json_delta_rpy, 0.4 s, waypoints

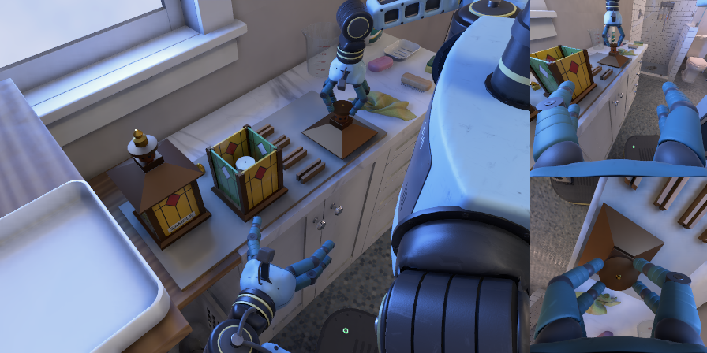R 299 -395 119, 0 0 -100, 100 8 0, 38, tips 18 -27 130, 19 27 131, -19 28 131, -19 -27 130. L 274 54 151, -1 -97 -24, -100 1 0, 112, tips 19 66 131, 19 -66 131, -19 -66 131, -19 66 131. Base. Camera 152 367 700, 30 -59 -74, -92 -40 -6

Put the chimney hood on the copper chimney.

{"right": {"position": {"x": 0.2, "y": -0.4, "z": -8.0}, "rotation": {"roll": 0.0, "pitch": -0.1, "yaw": 0.0}, "grip": 0.21, "thumb": {"thumb_x": 0.0, "thumb_y": 4.0, "thumb_z": 0.0}, "index": {"index_x": 0.0, "index_y": -7.0, "index_z": -1.0}, "middle": {"middle_x": 0.0, "middle_y": -7.0, "middle_z": -1.0}, "ring": {"ring_x": 0.0, "ring_y": 7.0, "ring_z": -1.0}}, "left": {"position": {"x": 0.1, "y": 0.0, "z": 0.0}}, "base": {"forward": -0.1, "left": 0.1, "turn_left": 0.0}}
